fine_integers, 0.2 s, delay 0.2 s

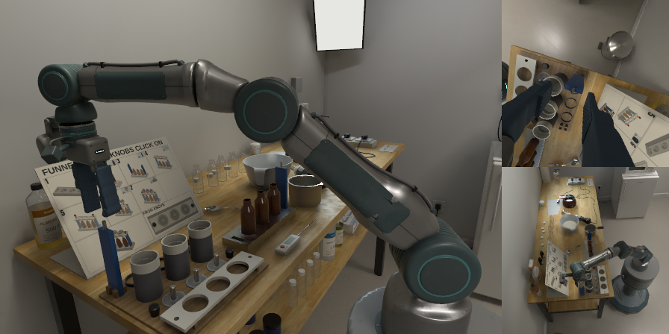R 652 257 217, 0 -1 -100, 100 -4 0, 54. Base. Camera 29 628 484, 50 -81 -29, -86 -52 -4
65187,25690,21715,22528,21738,-70,5401,0,0,0

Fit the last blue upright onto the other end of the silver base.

65054,25652,19124,22531,21735,-83,5401,2,13,2
